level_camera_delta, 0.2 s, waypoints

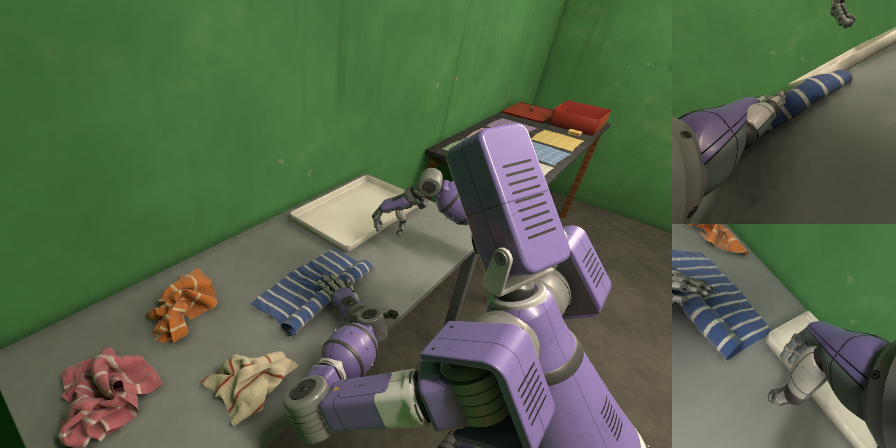R 210 748 1094, 0 100 0, -93 0 36, 54, tips 15 12 124, 21 81 125, 4 81 125, -12 81 122. L 59 886 867, -14 86 48, 51 48 -71, 30, tips 55 -104 74, 27 -143 97, 5 -153 102, -18 -145 97. Base. Camera 1702, 3 56 83, 100 -5 0

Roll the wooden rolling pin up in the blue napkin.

R500500500t500500500i500500500m500500500 L493503507500500499499t501500501i500501501m500500500r500501501 B500500500
